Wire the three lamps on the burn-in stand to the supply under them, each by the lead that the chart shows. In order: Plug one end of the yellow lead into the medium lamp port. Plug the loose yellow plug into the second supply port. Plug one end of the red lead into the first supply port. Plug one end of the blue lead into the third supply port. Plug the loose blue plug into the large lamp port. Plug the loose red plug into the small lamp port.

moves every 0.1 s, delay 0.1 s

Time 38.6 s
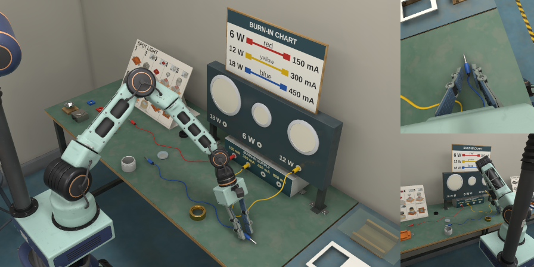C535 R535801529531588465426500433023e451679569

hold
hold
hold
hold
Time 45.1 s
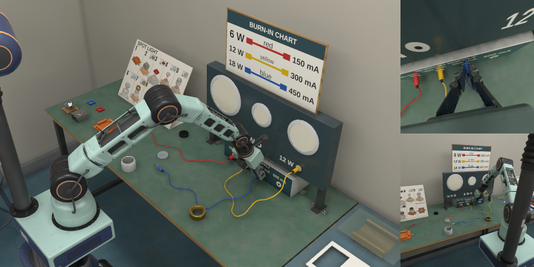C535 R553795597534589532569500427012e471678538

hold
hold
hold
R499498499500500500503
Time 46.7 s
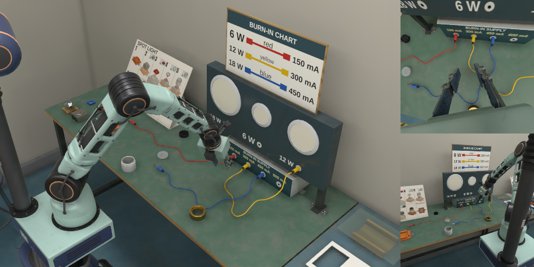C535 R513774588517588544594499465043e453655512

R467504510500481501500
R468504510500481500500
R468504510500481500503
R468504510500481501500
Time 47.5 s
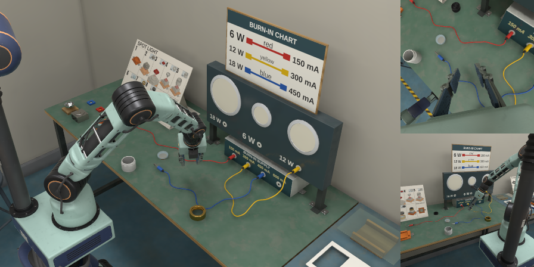C535 R484777597490589545598500522046e457659507

R468505511500481500500e508505506
R469507512500481501503e511508509
R470511514500481501500e514511512
R471515515501482500504
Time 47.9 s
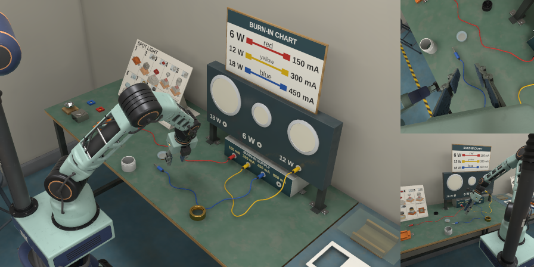C535 R470781602477589540587500549046e462663511

R475519516501484500500
R480522516500487500500
R487518512500491500500
R494510507500495500500
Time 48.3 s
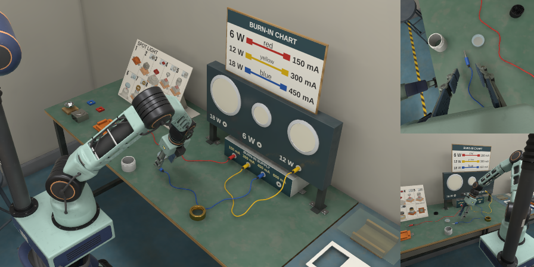C535 R461789609469588535575500566050e468670519

R499503502
R500502501
hold
hold
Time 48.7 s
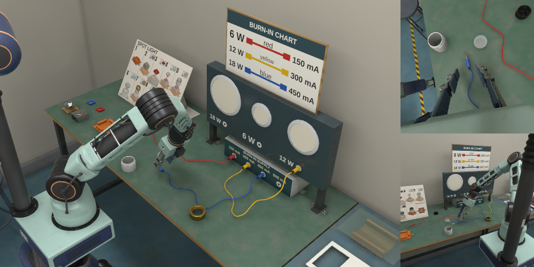C535 R461790610469588535574500567050e469671520

hold
R497511505500500500479
R494521509500500500476
R494522510
R495516507
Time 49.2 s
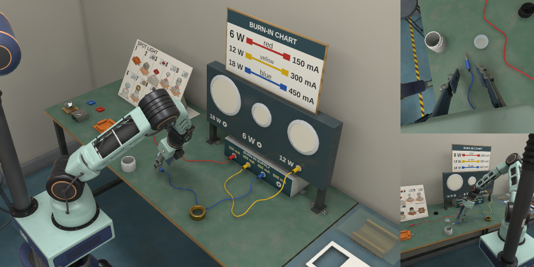C535 R459796612468588535574500567038e472675525

R496511504
R499506502
R499502501
hold
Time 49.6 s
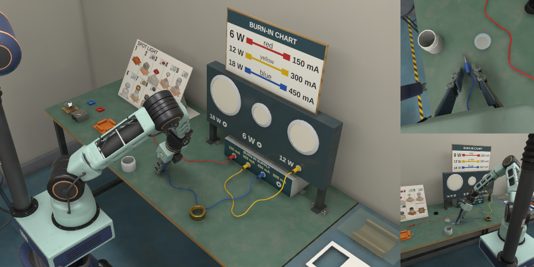C535 R458800614469588535574500567026e473677527

R500500500
R500500500500500500474
hold
R500500500
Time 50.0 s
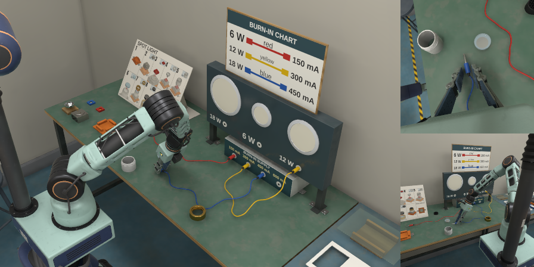C535 R458801614469588535574500567021e473677527

hold
hold
hold
hold
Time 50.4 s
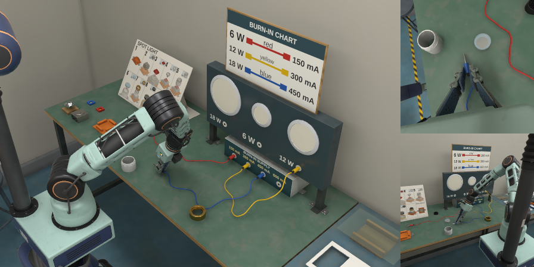C535 R458801614469588535574500567013e473677527

hold
R505485502500502500500
R511469505500505500500
R515457506500508500500
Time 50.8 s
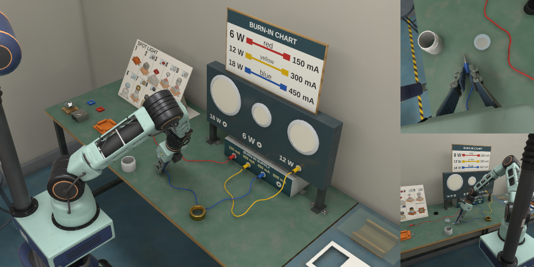C535 R460796615470588536576500565012e470673525

R518453508500511501500
R520457508500514501500
R521462509500517500500
R519472508500519500500
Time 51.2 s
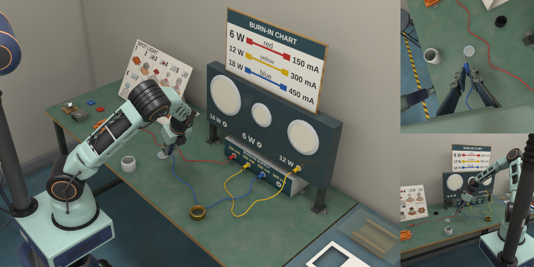C535 R468777618477588541587500549012e461662522

R517482507501519500500
R515489506501519500500
R513494505500518500500
R513496505500518500500
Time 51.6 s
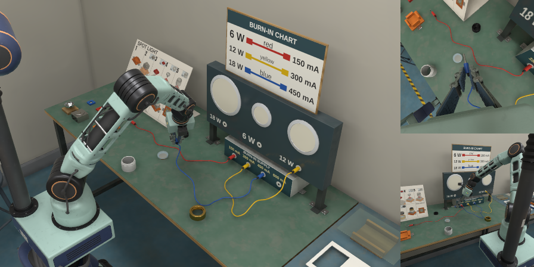C535 R475769621489588546597500523012e453656523

R514497505500519500500
R514496505500519499500
R513496505500518499500
R513496505500519500500
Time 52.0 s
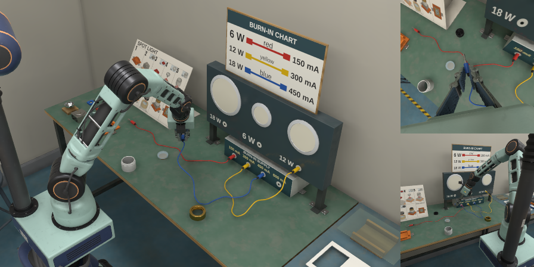C535 R481768623503588547600500494012e446652529

R513496505500519500500
R513497505500518500500
R514496505500519499500
R515496505500519499500
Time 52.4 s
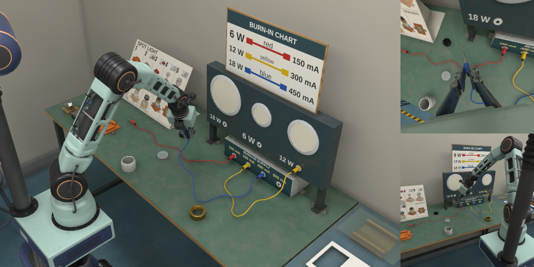C535 R487767625515588545594501466012e439650537

R517496507500519500500
R520498508500519500500
R523498510499518500500
R525498512500517499500
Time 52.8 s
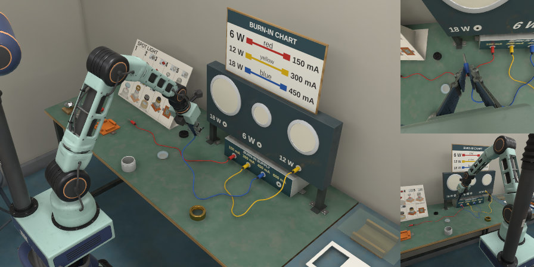C535 R495765628527588538581501441012e433651547

R525499512500515499500
R519500509500510499500
R511500505500505500500
R506499502
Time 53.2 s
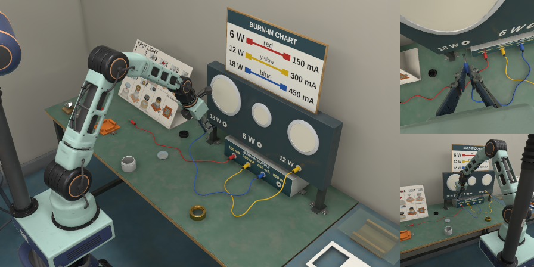C535 R504765633534588532568500427012e433655555

hold
R501500501
hold
hold
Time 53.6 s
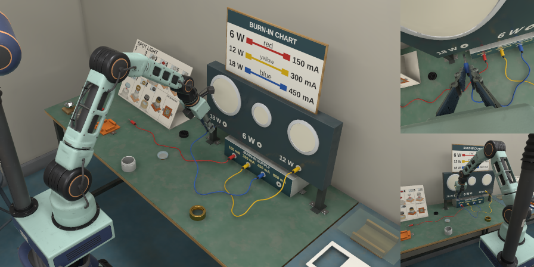C535 R505765633534588532568500426012e434655555

hold
R504501500
R508502500
R510502502499500501500
R510501505
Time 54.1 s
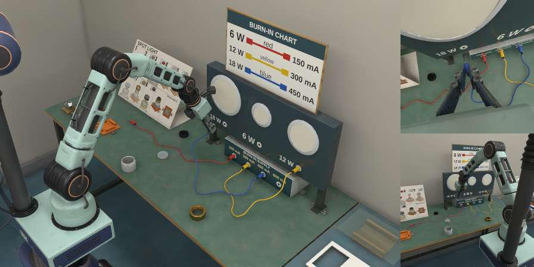C535 R508765633534589532568500426012e436656556

R509500506
R508500507
R510499509
R512499511
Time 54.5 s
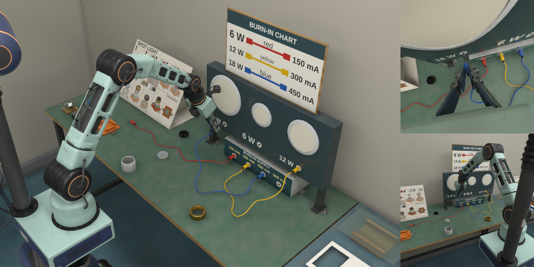C535 R512766636533589531568500426012e439659558

R513499512
R514499513
R513498512
R512498511
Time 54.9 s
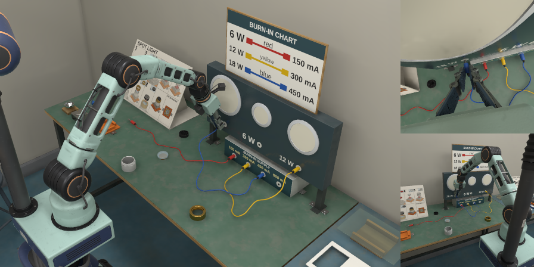C535 R516766640532590529568500426012e442663561

R508498508
hold
hold
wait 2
R503499503
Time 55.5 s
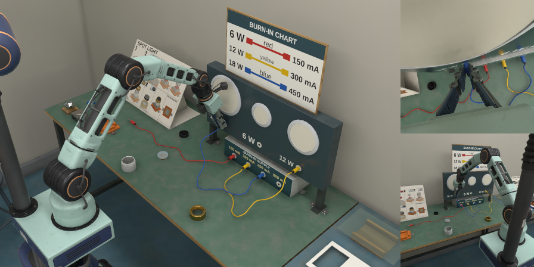C535 R517766641532590529568500426012e443664561

R500500500
R499500499
R499500498
hold
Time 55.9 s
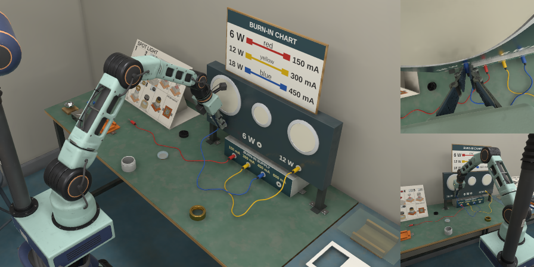C535 R517766641534589531568500426012e442663560

R499499498500500500520
hold
hold
hold
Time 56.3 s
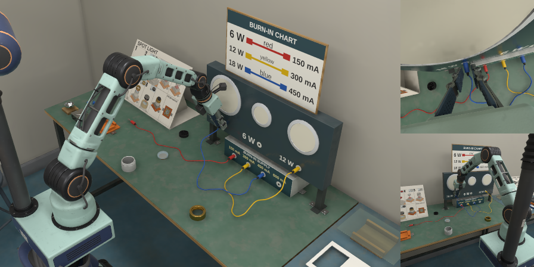C535 R517766640534589531568500426033e441662560

R499498500500500500504
R495487496
R488476491500499500504
R478475486500495500500
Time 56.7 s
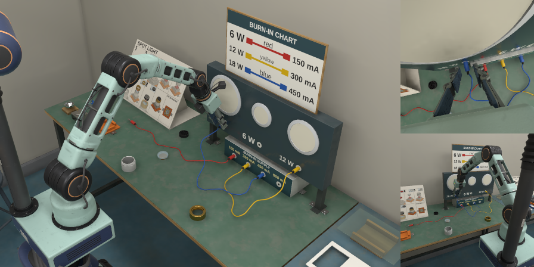C535 R514760638534589532568500427041e439659557

R471484485500490500500
R469500493499485500500
R466512504499482500500
R464517514500482500500
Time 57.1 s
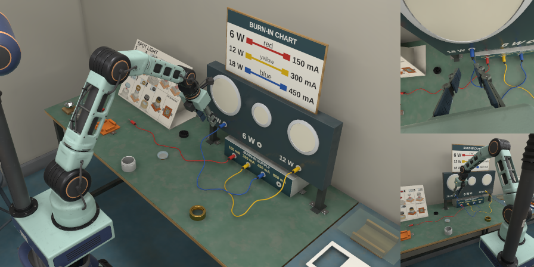C535 R500758636527589538582499443041e435652549

R461516521500481501503
R460514526500481501500
R461513529500482500500
R459512531500481500500
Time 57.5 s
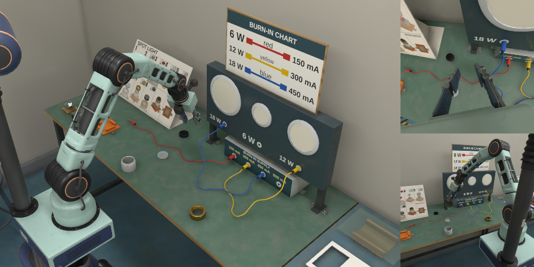C535 R483765646515589544595500468044e438655551

R459512533500481500500
R460512533500481500500
R460512532500481500500
R459512532501481501503
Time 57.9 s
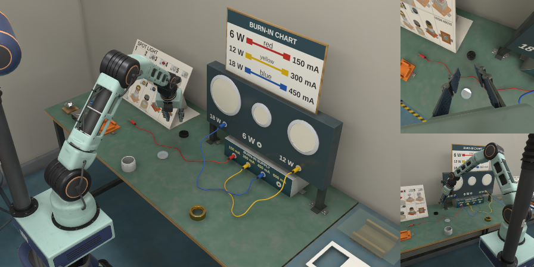C535 R465770661502589546600499497044e441661558

R460511531501482501500
R460512531500482500500
R459512532501481500500
R459513532501481500500
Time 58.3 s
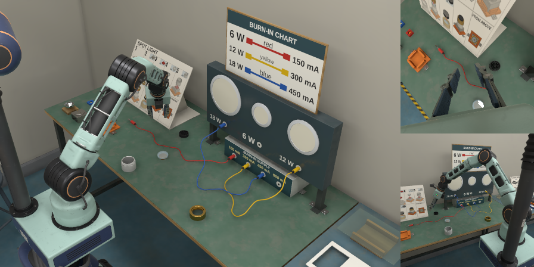C535 R447775675489589545597500525047e444670568

R462514530500482500500
R462517530500481501500
R465520527501481500503
R471521522501484500500
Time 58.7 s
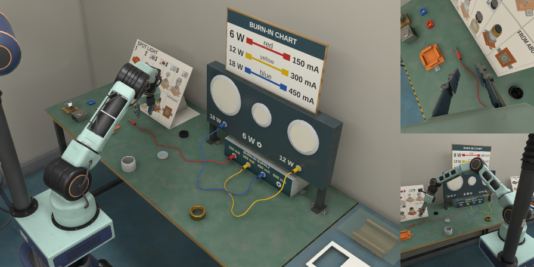C535 R431783688476589539586500552048e444684580

R475521518501486500500
R485517512501490500500
R493510506501495500500
R497504502501498500500
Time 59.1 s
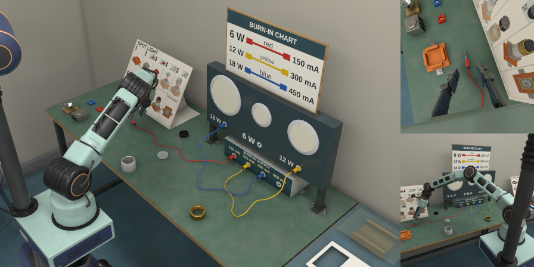C535 R423790693470589535577500564050e443695587

hold
hold
R501500500
hold
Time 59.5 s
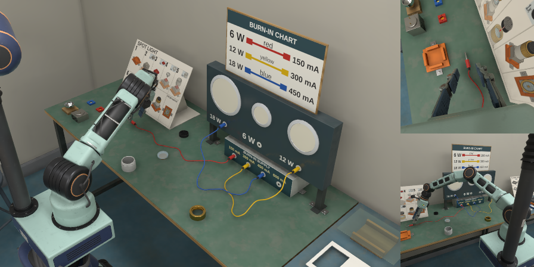C535 R423790693470589536576499565050e443695587

hold
hold
R498511504500499501479
R496521508500499501476
R494523509
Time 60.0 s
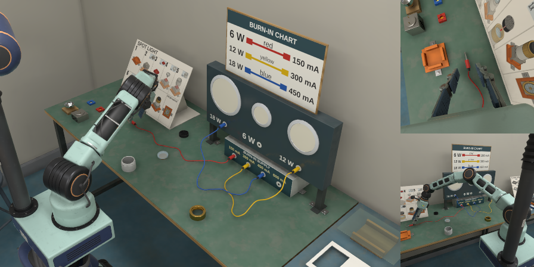C535 R422795695469588535576501566042e443700589

R495516507
R497510504
R498507502500500500474
hold
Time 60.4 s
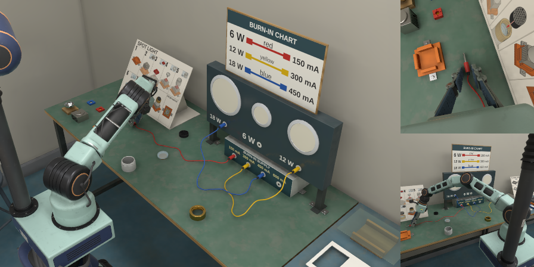C535 R421801697469588535576500566020e441705591

hold
hold
R509491497500502500500
R519481492500505500500
